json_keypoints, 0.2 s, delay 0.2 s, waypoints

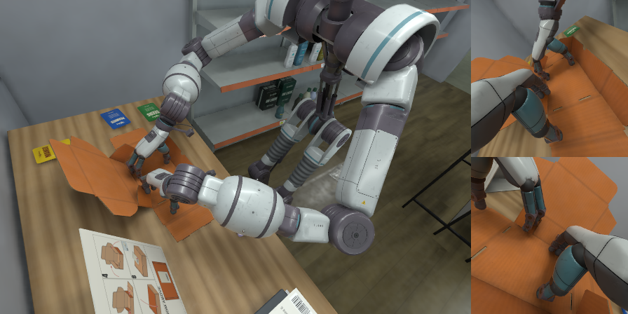R 649 -131 802, 1 0 -100, 99 11 1, 95, tips 21 0 153, 30 115 155, 6 114 154. L 674 34 828, 8 -4 -100, -28 96 -6, 93, tips 21 -1 153, 30 -115 154, 6 -115 155. Base. Camera 804 499 1562, -45 -51 -73, -83 54 14
{"right": {"points": [647.6, -130.7, 922.0, 592.1, -137.5, 801.3, 705.9, -124.7, 802.6], "thumb": [20.9, -0.1, 152.7], "index": [29.9, 115.2, 154.8], "middle": [6.2, 114.4, 154.1]}, "left": {"points": [664.4, 38.4, 947.6, 658.2, 88.2, 824.7, 690.2, -20.3, 831.4], "thumb": [21.2, -1.0, 153.4], "index": [30.3, -114.6, 154.4], "middle": [6.1, -114.8, 154.6]}, "base": [0.0, 0.0, 0.000]}

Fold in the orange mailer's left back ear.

{"right": {"points": [650.7, -130.2, 911.5, 588.6, -137.4, 792.9, 707.4, -123.6, 790.2], "thumb": [20.5, -0.3, 153.5], "index": [29.9, 115.2, 155.1], "middle": [6.8, 124.2, 155.8]}, "left": {"points": [627.7, 71.0, 964.1, 616.3, 117.6, 840.3, 659.9, 13.2, 849.0], "thumb": [21.4, -0.9, 153.4], "index": [29.9, -115.4, 154.6], "middle": [6.1, -114.9, 154.6]}, "base": [-0.2, 0.3, 0.000]}
